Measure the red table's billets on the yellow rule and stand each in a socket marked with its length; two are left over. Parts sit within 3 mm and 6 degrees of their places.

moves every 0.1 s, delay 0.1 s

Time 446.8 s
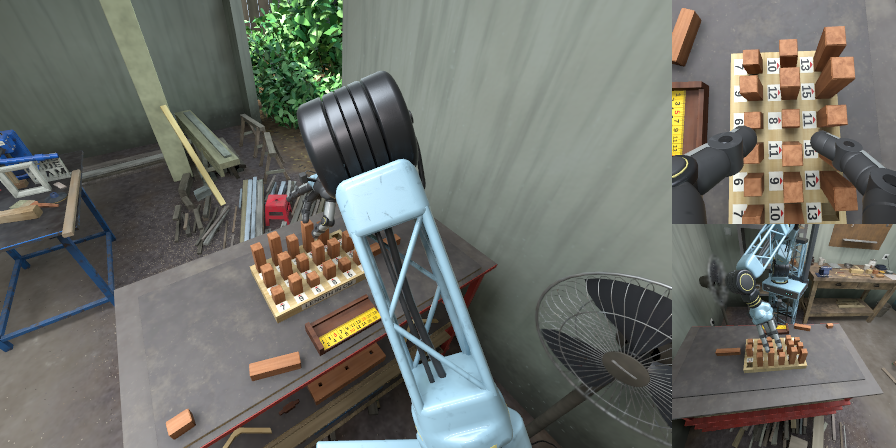C541 R482650414462589476454505589050t500462676i530624657m500536678r470624657e507539326

R481499445505503484500e517466451
R479499440506503484500e520468452
R476500435507503482500e520472453
R476503434507503482500e517478460
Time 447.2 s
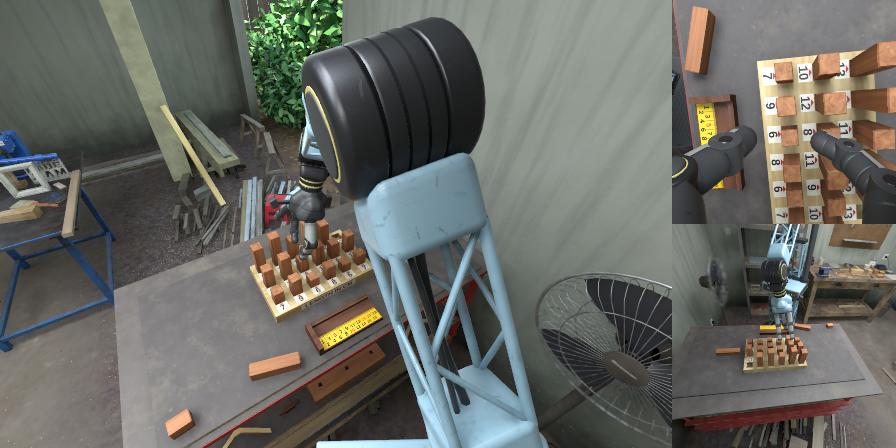C541 R474650391481597484460507591050t500462676i530625657m500536678r470624657e513524305

R477507437507504483500e512486469
R479518443507504485500e505493482
R480528447506503486500e493499491
R481536450506503487500e479505493
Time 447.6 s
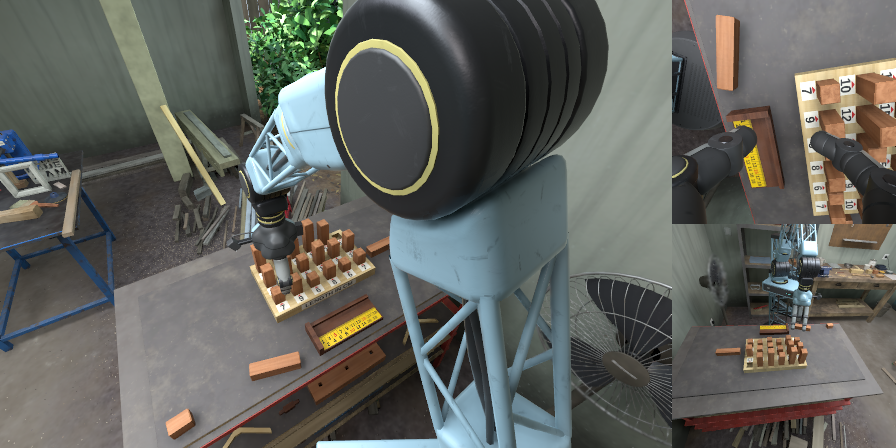C541 R466653365504600496467506594050t500462676i530625657m500536678r470624657e518517291

R481540450506503487500e467509492
R482542450506503487500e464513497
R484544454506503488500e463516504
R487549461505502490500e459521506
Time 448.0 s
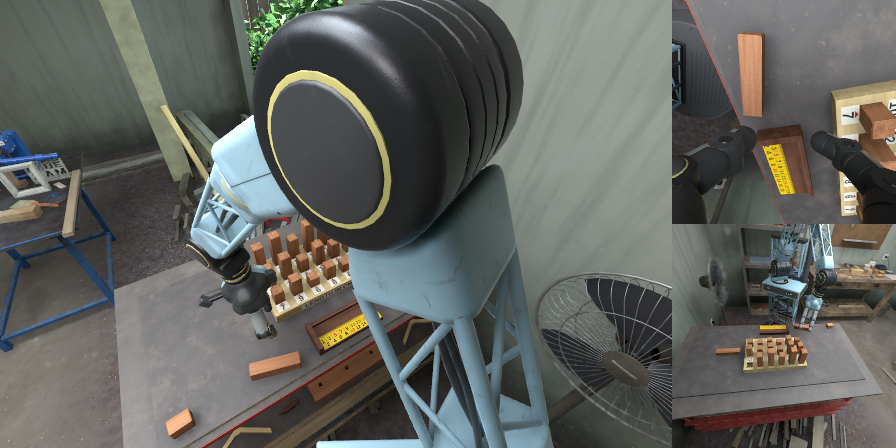C541 R459669345523597504471503596050t500462676i530625657m500536678r470624657e507520289

R490544471504501493500
R495530484
R499514496
hold
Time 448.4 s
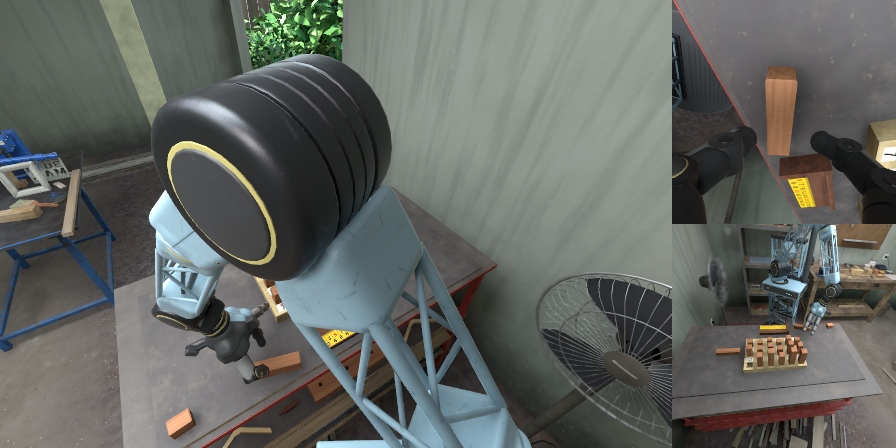C541 R455685332533594509473500596050t500462676i530625657m500536678r470624657e493528290

hold
hold
hold
R501504499t500503500m500497500
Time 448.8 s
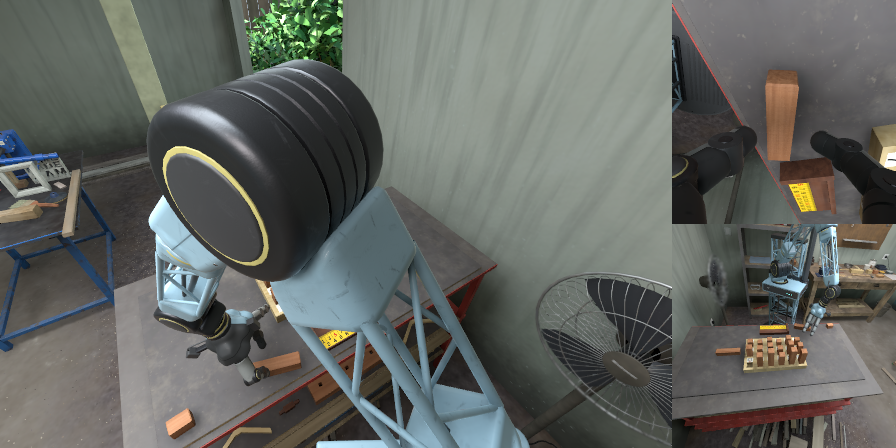C541 R455687333533594509473500596050t500462676i530625657m500536678r470624657e492528291

R502510498t500507500m500494500
R503517498t500510500m500491500
R502521499t500511500m500489500
R501519499t500503499m500496499
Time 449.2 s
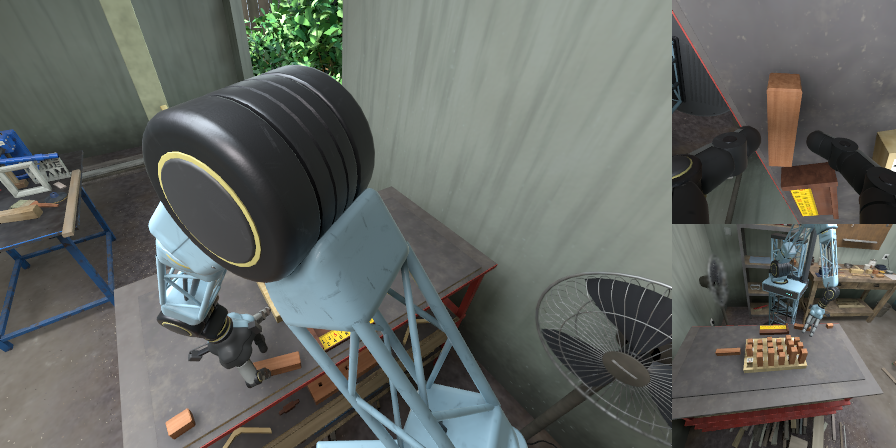C541 R455690332533594509473500596040t500468676i530625657m500530678r470624657e490530291

R500513500t500513496i500495504m500482494r500497502
R501507500t500502500i500500501m500497500r500500499
Rt500513496i500496503m500481494r500499501
Rt500524491i500494505m500466485r500493505
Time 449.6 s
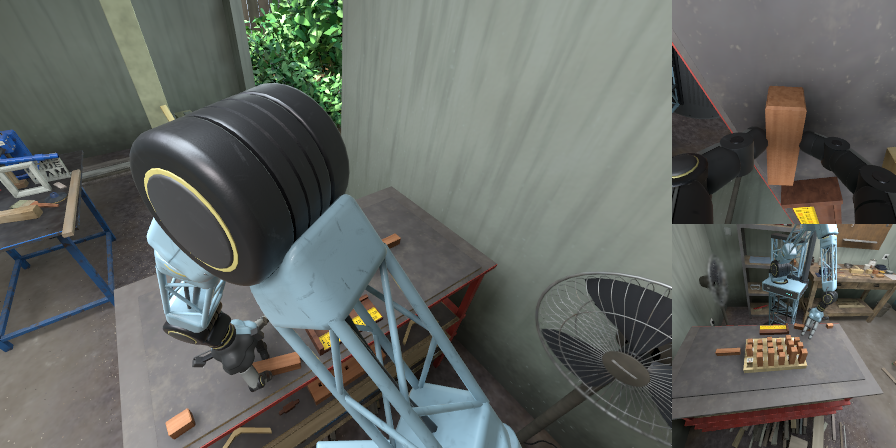C541 R455696332533594509473500596028t500473675i530622659m500524677r470622659e486533293

Rt500530486i500492506m500457477r500492506
Rt500529487i500492506r500492506
Rt500529487i500492505r500492505
R500499500i500492505r500492505
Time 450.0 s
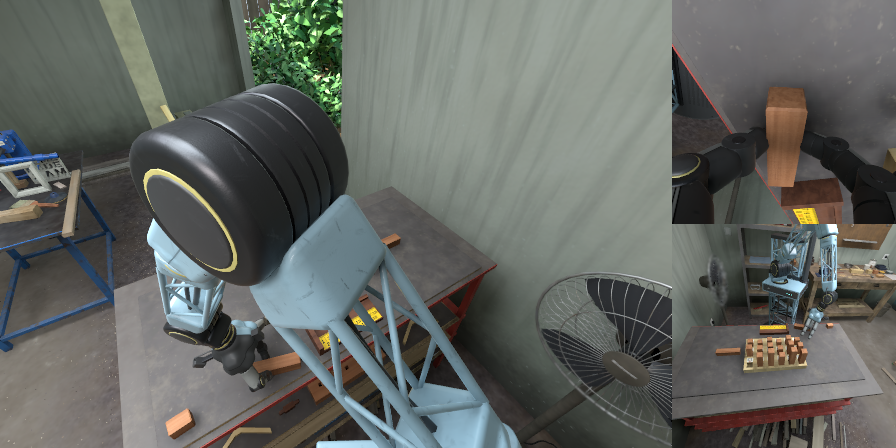C541 R456696332533594509473500596025t500475675i530615664m500523677r470615664e486533293

R501493500500501500500i500492505r500492505
R502484501500503500500i500492505m500457477r500492505
R507465505502510503500i500492504r500493504
R514452510504520506500i500492504r500492504
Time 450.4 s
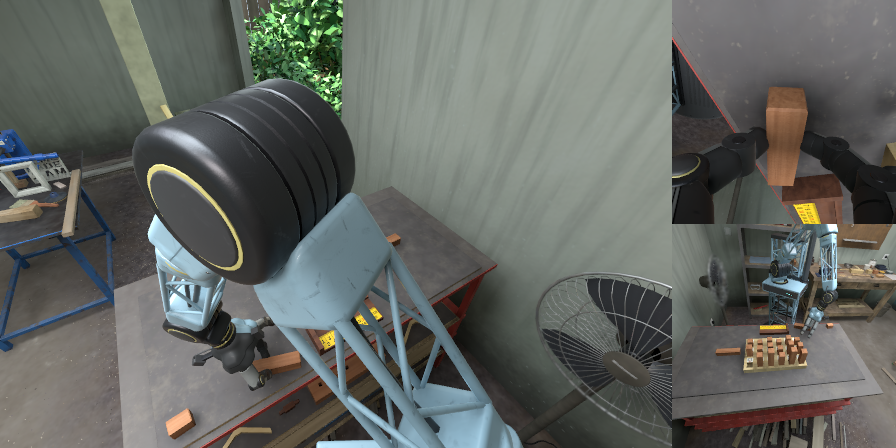C541 R456694332533594509475500597025t500475675i530605670m500523677r470606670e488531292

R524453516506534510500i500493504r500493504
R532466521507546513500
R535483525506553513500i500496502r500495503
R536494525504555512500
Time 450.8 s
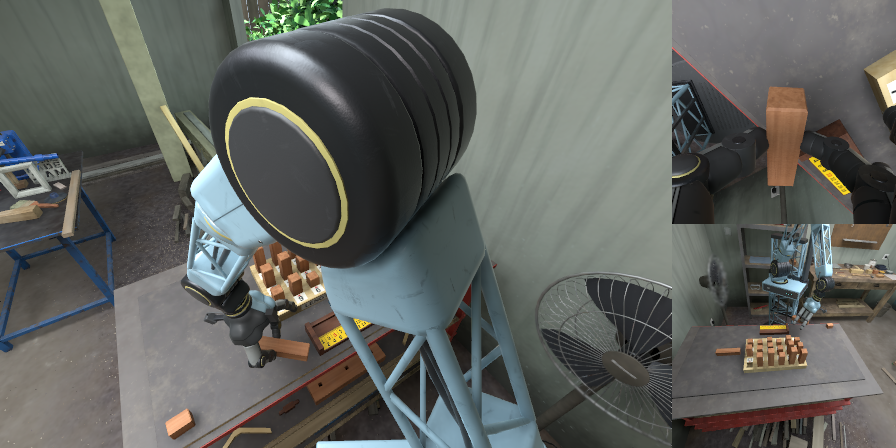C541 R464677338523597504520491598025t500475675i530597675m500523677r470598675e506520287

R536500525502555511500
R536500525500554510500
R537499525498554509500
R536499525496555508500
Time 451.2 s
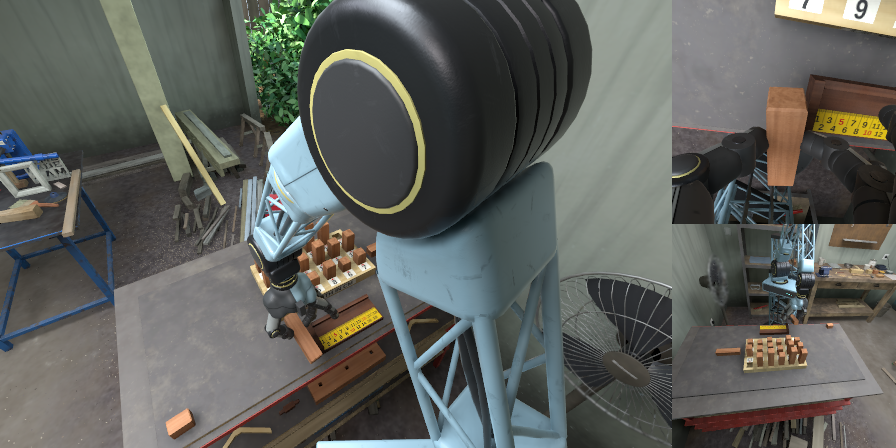C541 R478675348506600496584497554025t500475675i530594676m500523677r470594677e516517289

R536500525493555507500
R536500525490554506500
R536500526488554505500
R535502524486552504500
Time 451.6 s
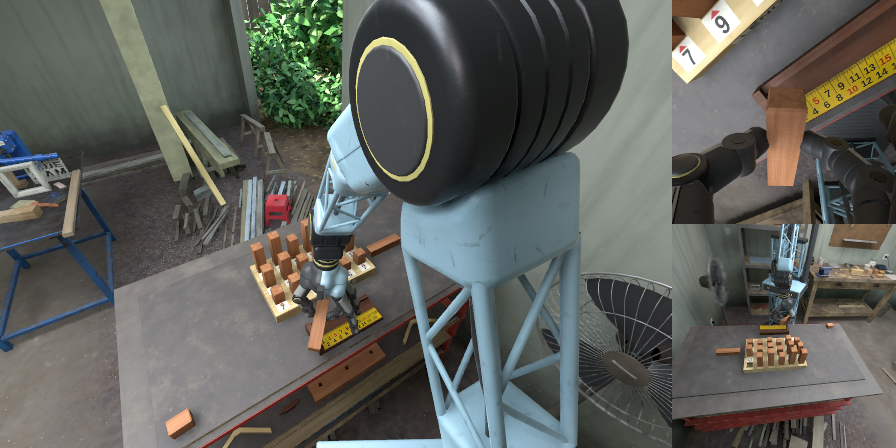C541 R493675358489599488597508477025t500475675i530594676m500523677r470594677e522518295

R531510521486546503500
R526521518487538502500
R516534512491523501500
R508540505496510501500
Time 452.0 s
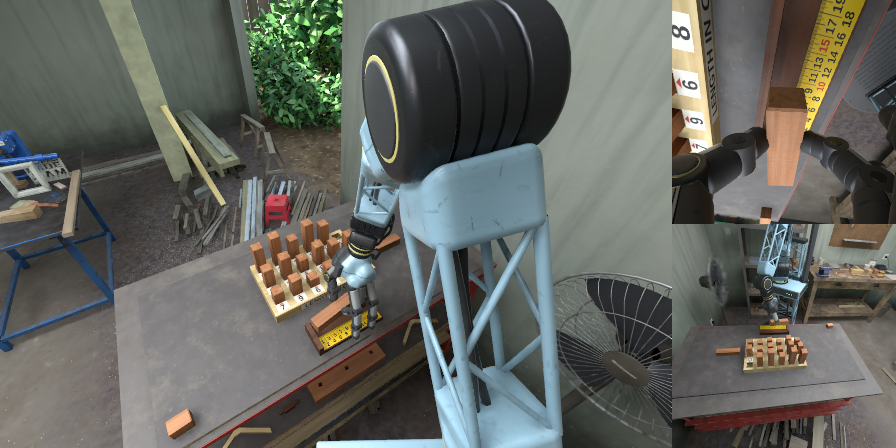C541 R505679367474595482561501421025t500475675i530594676m500523677r470594677e523523308

R502532501
R501519499
R500507499501500499500
hold
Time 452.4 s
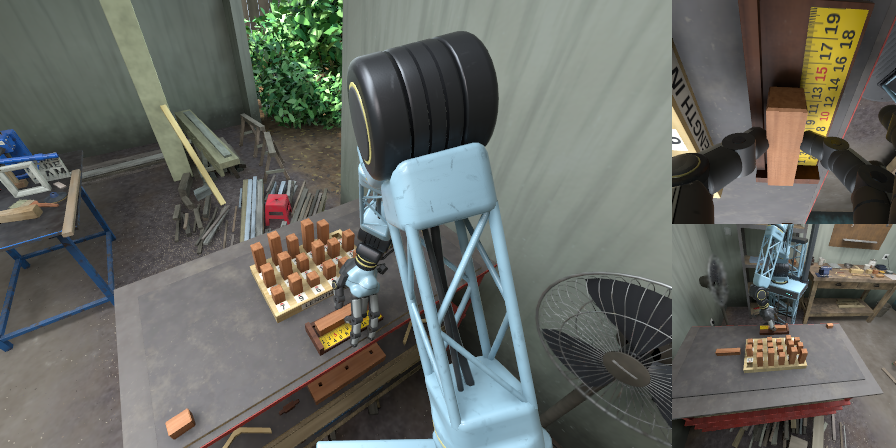C541 R507692368471594480553498415025t500475675i530594676m500523677r470594677e520530320

hold
hold
R496500500499500501500t500522492m500466485
R492500500t500508498m500488496
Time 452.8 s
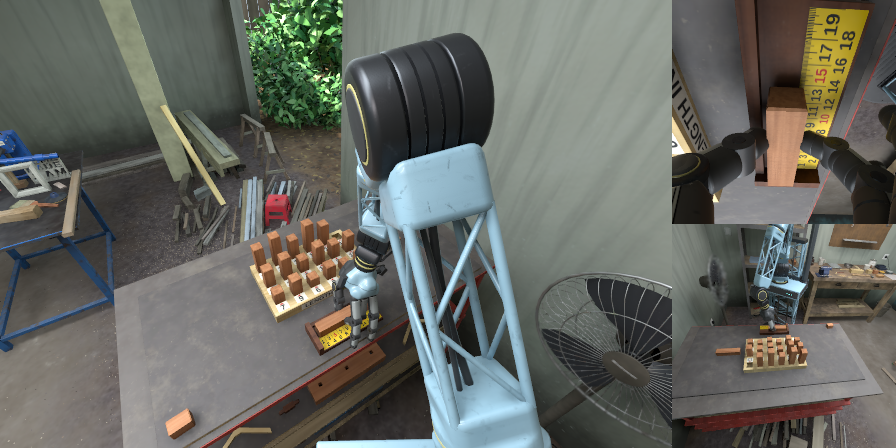C541 R507693368472594481553498415025t500475675i530594676m500523677r470594677e520530320

R493500501t500499500m500500501
Rm500501500
Rt500499500
R501500500500500501500m500500499
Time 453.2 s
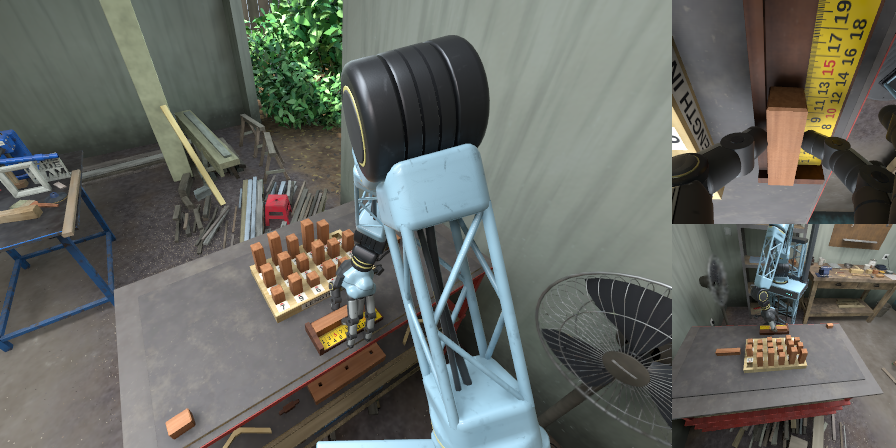C541 R505693369471594480553498415029t500473675i530594676m500525678r470594677e519530320

R503500502498500504500t500497499m500502499
R507501504495500509500e510509519
R513502507491500516500e511520534
R518504509488501522500t500499500i500504498m500501500r500504498e511532547
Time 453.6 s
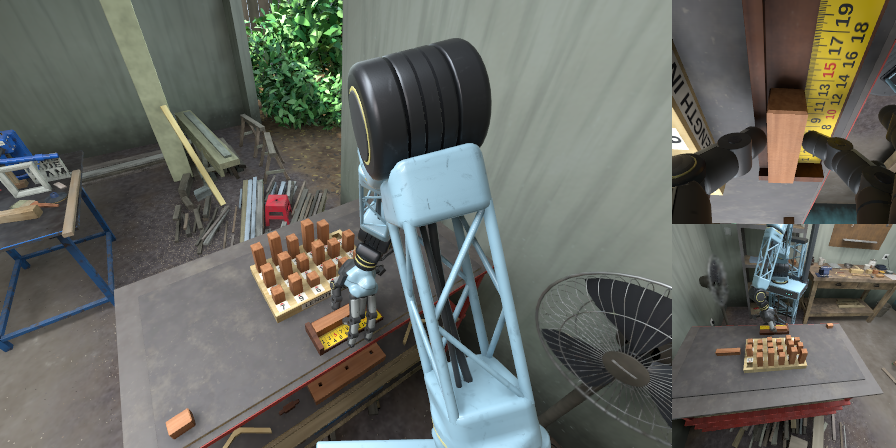C541 R506693369466591477553498415033t500471675i530594676m500527677r470594677e521532323

R518503511488501522500t500499501i500515492m500502501r500516491e516534548
R515503508491500517500t500498501i500517491r500523487e522527538
R509501504495500511500i500520487r500520488
Ri500516489r500514489
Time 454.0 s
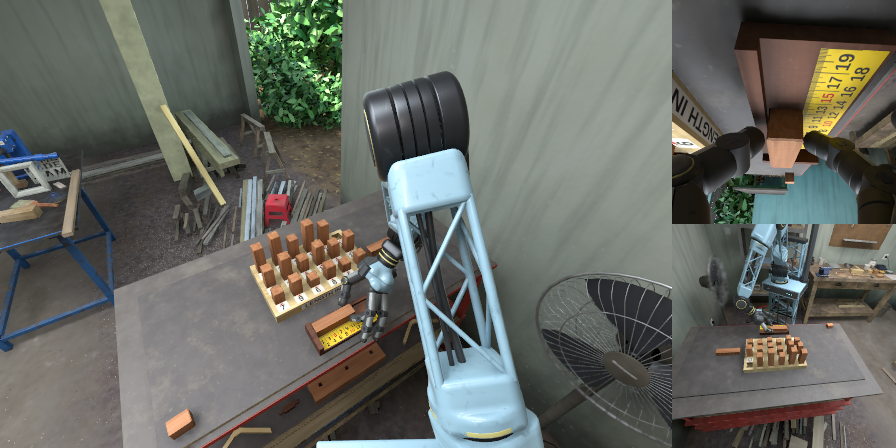C541 R512694372444575465553500415036t500469675i530606670m500529677r470609669e527543340

Ri500511492
Ri500507495r500506495
hold
Rt500502501i500502498m500497501r500502498
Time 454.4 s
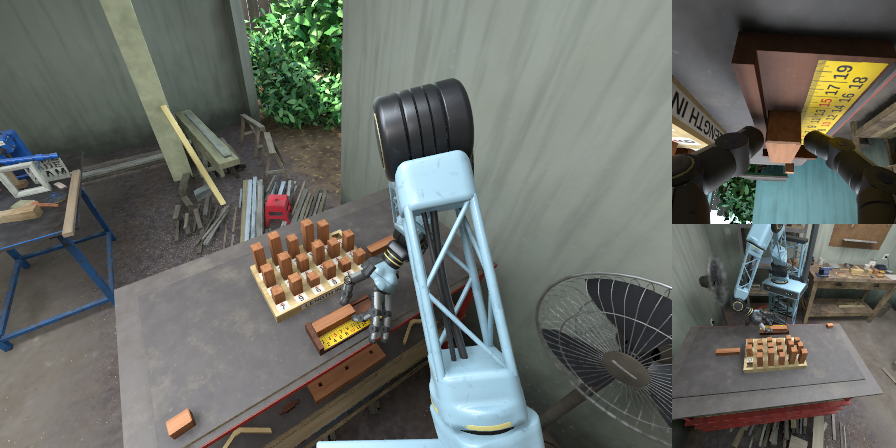C541 R512694373440571464552500415037t500469675i530623658m500529678r470623659e530545343

R500500499499500500500t500504501m500496501
R499500499m500495500
R499500500499500501500t500505500i500502498m500494500
Rt500503500m500499500
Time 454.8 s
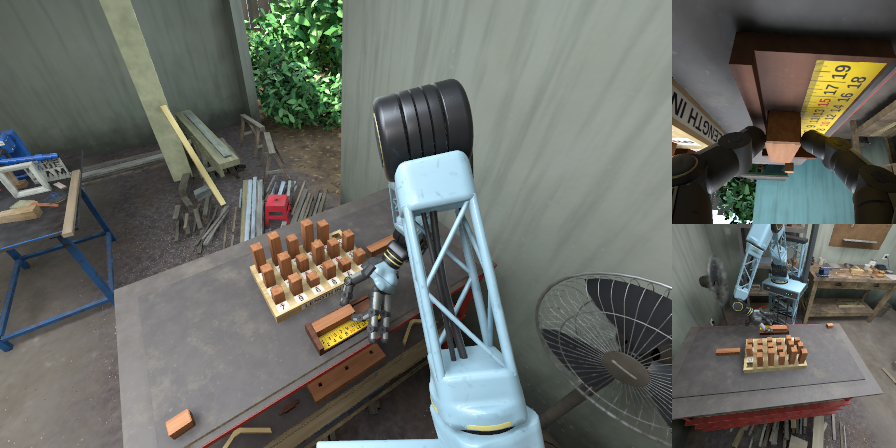C541 R512694373440571463552500415031t500471676i530622659m500526678r470621661e530545343

Rt500511496i500501499m500482494r500503498
Rt500522491i500497502m500466484r500499500
Rt500527488i500494505m500459479r500495504
R501496500t500525489i500492506m500462481r500492506
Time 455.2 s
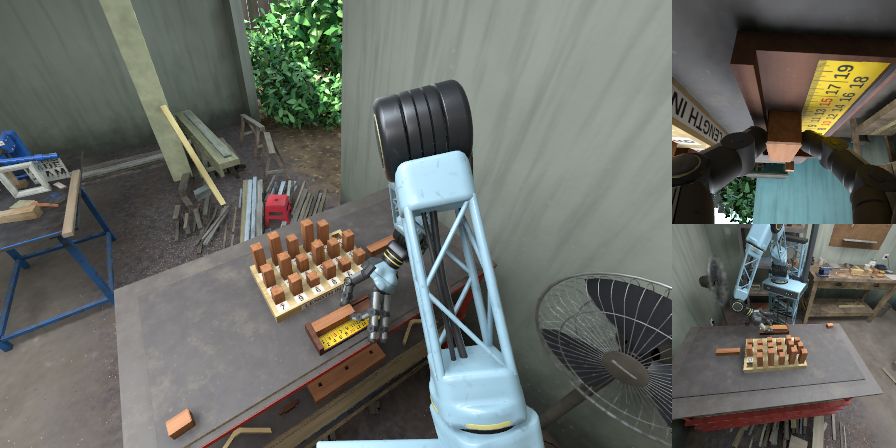C541 R512694373440570463553500415026t500474676i530620661m500523678r470620661e530546343

R502490501501499500500t500525490i500494504r500492506
R502474508505494503500i500496503r500492506
R501453518511486507500i500499500m500461481r500492505
R500436532520476512500i500501499r500492505
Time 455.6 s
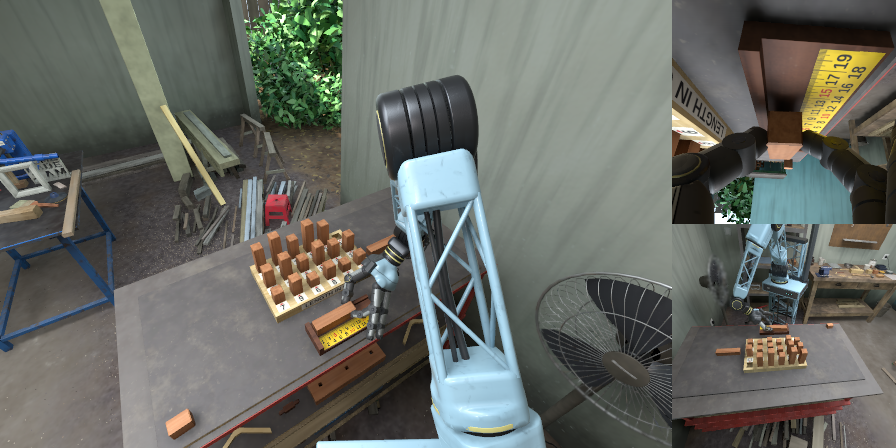C541 R513689374440571463555503417025t500475675i530607671m500523678r470611668e531543341

R499428544528467517500
R497427551533460521500t500524490i500495503m500462481r500494503
R497427554535458523500
R496435554535458523500r500496502
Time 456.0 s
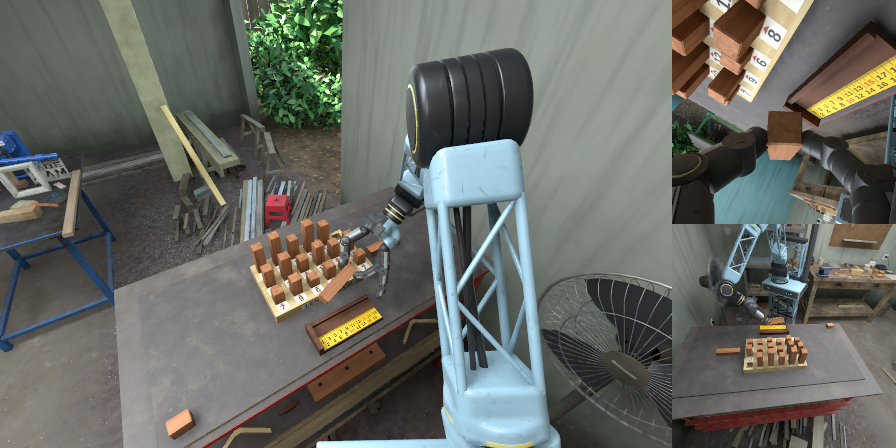C541 R512661390441571463579542455025t500475675i530607671m500523678r470603673e538534332

R496447553534459522500i500497501r500495502e514509513
R496465551532461522500e512517522
R496483549531462521500i500498501m500461481r500496502
R498496548530463521500i500496502
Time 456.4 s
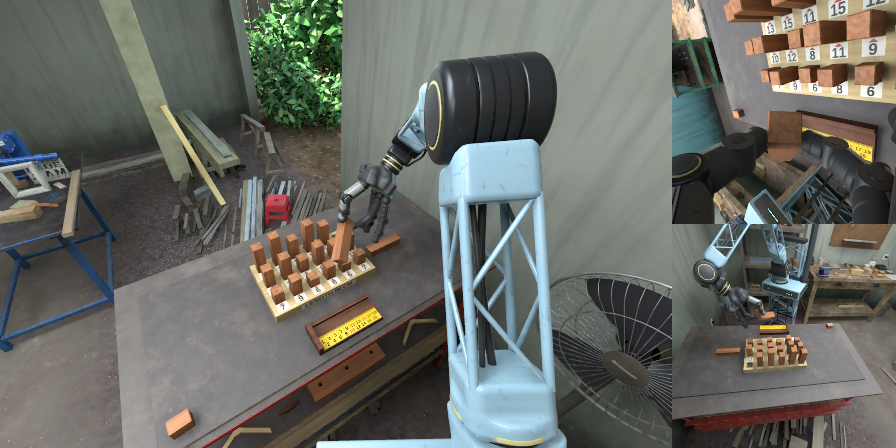C541 R510639412441572462566569529025t500475675i530601674m500523678r470597675e544536335

R497501548530464520500
R496502548530465520500
R496503548531464521500i500497501r500499500
R497506549532463521500
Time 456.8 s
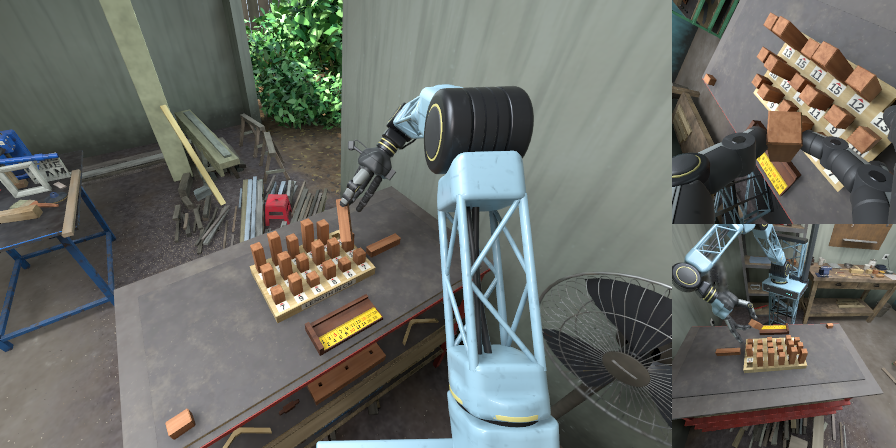C541 R509637432441571462516557581025t500475675i530598675m500523678r470595676e550548349

R497516546530465519500
R497528540526469517500
R497540533521475515500
R498549522514484510500
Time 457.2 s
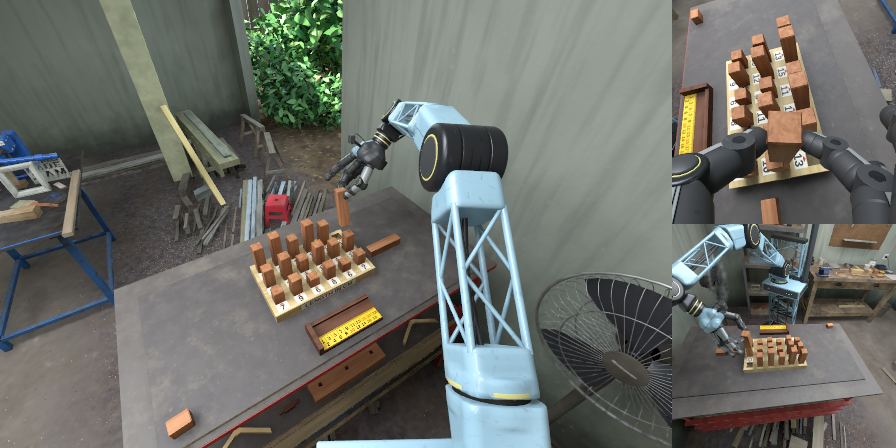C541 R508642450441571462461516591025t500475675i530595676m500523678r470594676e555568364

R499549511507493505500
R498537503
R500522501
R500508499
